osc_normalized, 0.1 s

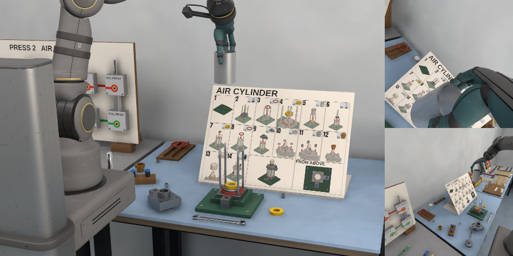R 416 -253 1187, 0 0 -100, 100 1 0, 50, tips 12 8 105, 18 70 105, 3 71 105. Base. Camera -976 -688 1414, 90 34 -27, 35 -94 -2

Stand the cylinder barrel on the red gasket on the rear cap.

[-0.063, -0.044, -0.109, 0.000, 0.000, 0.000, 0.13, 0.000, 0.000, 0.000, 0.000, 0.000, 0.000, 0.000, 0.000, 0.000, 0.000, 0.000, 0.000]
